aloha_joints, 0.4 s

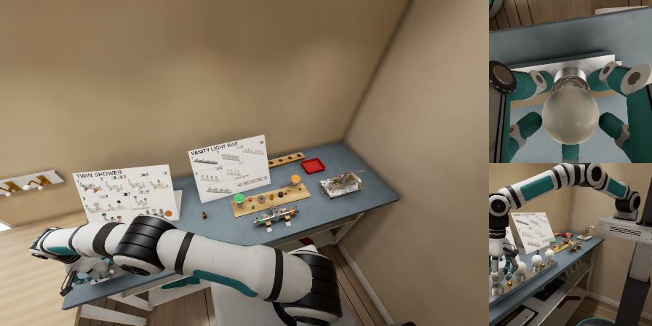R joints -63 70 48 0 61 35, 391 642 97, 0 0 -100, 89 46 0, 60, tips 0 -38 146, 37 -12 147, 22 30 146, -23 31 147, -36 -12 147. Torso joints 863. Base. Camera 18 167 910, 66 -21 -72, -30 -95 0
[-1.094, 1.229, 0.846, -0.001, 1.065, 0.612, 0.38, 0.000, -0.038, 0.146, 0.037, -0.012, 0.147, 0.022, 0.030, 0.146, -0.023, 0.031, 0.147, -0.036, -0.012, 0.147, 0.863, 0.000, 0.000, 0.000]

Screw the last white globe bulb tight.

[-1.094, 1.227, 0.849, 0.001, 1.063, -0.253, 0.38, 0.000, -0.038, 0.146, 0.036, -0.011, 0.147, 0.022, 0.030, 0.146, -0.023, 0.031, 0.147, -0.036, -0.011, 0.147, 0.863, 0.000, 0.000, 0.000]
